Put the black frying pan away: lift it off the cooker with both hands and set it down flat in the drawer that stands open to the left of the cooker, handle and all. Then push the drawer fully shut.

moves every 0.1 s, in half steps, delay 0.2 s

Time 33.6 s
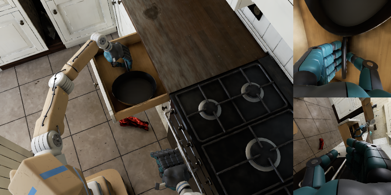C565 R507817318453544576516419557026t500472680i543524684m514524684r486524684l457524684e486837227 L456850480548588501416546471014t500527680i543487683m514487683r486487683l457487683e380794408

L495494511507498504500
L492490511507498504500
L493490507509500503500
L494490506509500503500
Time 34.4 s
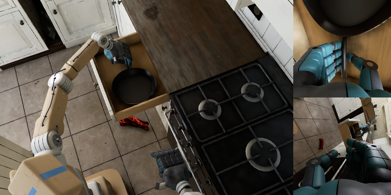C565 R507817318453545576516420557026t500472680i543524684m514524684r486524684l457524684e486837227 L456847484544589512414546476014t500527680i543487683m514487683r486487683l457487683e378792408

L494492503509498503500
L494492500510498504500
L496490501510500504500
L496492501507500504500
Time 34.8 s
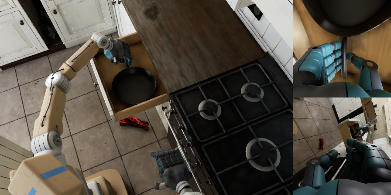C565 R507817318453545576516420557026t500472680i543524684m514524684r486524684l457524684e486837227 L456846485543589517414546479014t500527680i543487683m514487683r486487683l457487683e375792408

L494494500506498503500
L494494500506498503500
L494494500507500504500
L496496499506500503500
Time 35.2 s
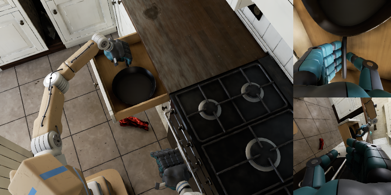C565 R507817318453545576516420557026t500472680i543524684m514524684r486524684l457524684e486837227 L455844485542588521413546481014t500527680i543487683m514487683r486487683l457487683e373791408

hold
hold
Lt500482493i500508497m500508497r500508497l500507497
Lt500494498i500503499m500503499r500503499l500503499
Lt500501500i500499500m500499500r500499500l500499500
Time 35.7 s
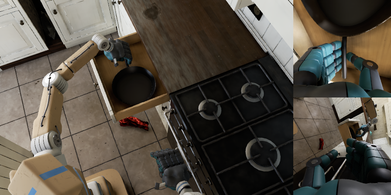C565 R507817318453545576516420557026t500472680i543524684m514524684r486524684l457524684e486837227 L456844485541588523413546482016t500528680i543487683m514487683r486487683l457487683e372791408

Lt500501500i500498500m500498500r500498500l500498500
Lt500501500i500498500m500498500r500498500l500498500
Lt500502500i500498500m500498500r500498500l500498500
Lt500506500i500493500m500493500r500493500l500493500
Lt500509500i500488500m500489499r500489499l500488500
Lt500506501i500489500m500485500r500488500l500489500
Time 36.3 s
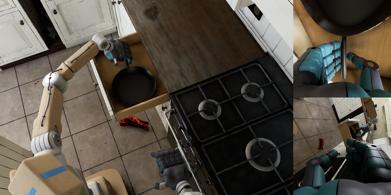C565 R507817318453545576516420557026t500472680i543524684m514524684r486524684l457524684e486837227 L455845486541588523413545482022t500530680i543483684m514483684r486483684l457483684e372791408

Lt500503500m500492500r500492500
L496492499t500502500i500494500m500494500r500494500l500494500
L490480502t500504500i500494500m500494500r500494500l500494500
L483464506t500502500
